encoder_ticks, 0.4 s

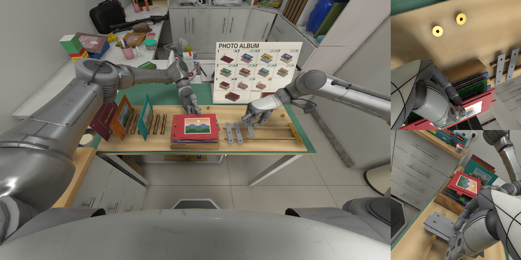R joints 41 78 -42 125 118 -59 -43, 469 -241 84, -12 13 -98, 2 99 13, 5, tips 17 36 122, 18 67 124, 7 48 69, -11 45 61. L joints 80 28 -101 54 -31 94 -130, 524 -16 96, -93 -37 2, 1 3 100, 0, tips 17 -40 134, 19 -61 135, 7 -48 68, -11 -47 60. Torso joints 621. Base. Head 0 55. Camera 128 -2 541, 57 0 -82, 0 -100 0
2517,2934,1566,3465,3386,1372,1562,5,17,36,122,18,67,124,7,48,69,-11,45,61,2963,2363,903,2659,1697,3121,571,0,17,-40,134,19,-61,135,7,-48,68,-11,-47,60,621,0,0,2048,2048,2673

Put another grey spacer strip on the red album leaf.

2636,2863,1548,3535,3321,1382,1768,0,17,41,120,19,60,121,7,48,68,-11,46,60,2964,2351,905,2589,1692,3167,548,5,16,-35,134,17,-67,135,7,-46,76,-11,-44,69,621,0,0,2048,2047,2672
